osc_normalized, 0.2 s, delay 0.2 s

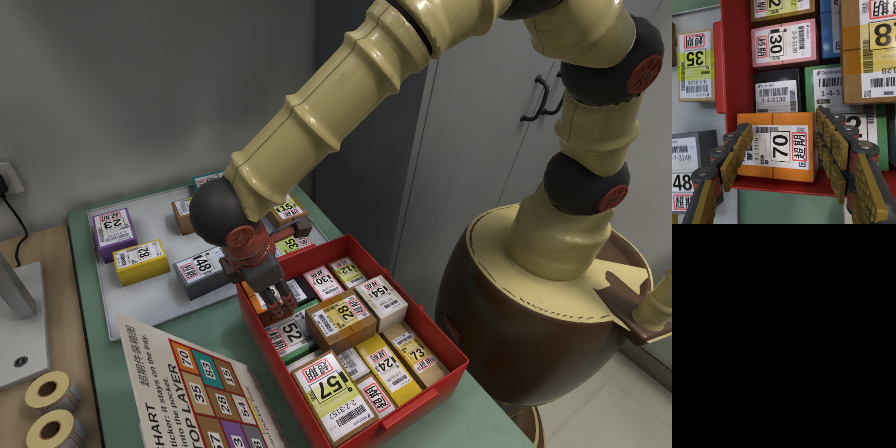R 581 -69 122, -24 -31 -92, -21 94 -26, 65. Base. Camera 657 395 672, -28 -71 -65, -94 33 5

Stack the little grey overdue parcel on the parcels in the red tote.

[0.013, 0.026, 0.102, 0.087, -0.053, 0.028, 0.02, 0.000, 0.000, 0.000]
